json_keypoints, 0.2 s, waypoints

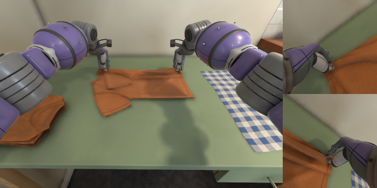R 797 -181 829, 0 0 -100, 100 -1 0, 0, tips 15 44 122, 22 58 125, 4 58 125, -12 53 122. L 801 181 829, 0 0 -100, -100 1 0, 1, tips 17 -40 124, 25 -56 126, 4 -56 125, -13 -52 122. Base. Head 0 39. Camera 220 0 1134, 78 0 -63, 0 -100 0
{"right": {"points": [796.7, -181.2, 949.1, 787.1, -181.2, 829.0, 807.1, -181.3, 829.1], "thumb": [15.4, 44.4, 122.1], "index": [22.5, 58.1, 125.1], "middle": [4.1, 58.2, 124.6], "ring": [-12.3, 53.4, 122.0]}, "left": {"points": [800.2, 180.7, 948.5, 790.1, 180.6, 828.5, 811.3, 180.5, 828.6], "thumb": [17.2, -39.8, 124.0], "index": [25.0, -56.5, 125.7], "middle": [4.3, -55.5, 125.0], "ring": [-12.6, -51.5, 122.0]}, "base": [0.0, 0.0, 0.000], "head": [-0.002, 0.680]}

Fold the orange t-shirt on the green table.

{"right": {"points": [795.7, -181.3, 949.1, 781.8, -181.3, 829.0, 810.5, -181.5, 829.1], "thumb": [15.4, 33.4, 124.1], "index": [21.5, 60.1, 125.1], "middle": [4.1, 60.2, 124.6], "ring": [-12.3, 60.4, 122.0]}, "left": {"points": [801.2, 180.4, 948.6, 787.9, 180.4, 828.5, 815.4, 180.2, 828.6], "thumb": [15.2, -33.8, 124.0], "index": [22.0, -59.5, 124.8], "middle": [4.3, -59.5, 125.0], "ring": [-12.5, -58.8, 121.9]}, "base": [0.1, -0.1, 0.000]}
